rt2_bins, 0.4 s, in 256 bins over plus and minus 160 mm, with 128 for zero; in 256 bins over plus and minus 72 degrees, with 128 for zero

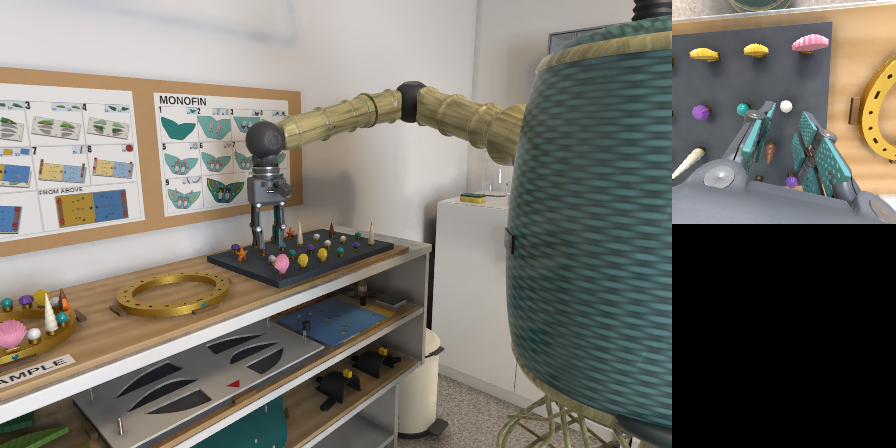R 687 -283 908, 0 0 -100, 79 61 0, 34. Base. Camera 332 661 1162, 19 -96 -21, -98 -20 0

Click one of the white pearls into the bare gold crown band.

0 128 128 107 128 128 128 178 128 128 128
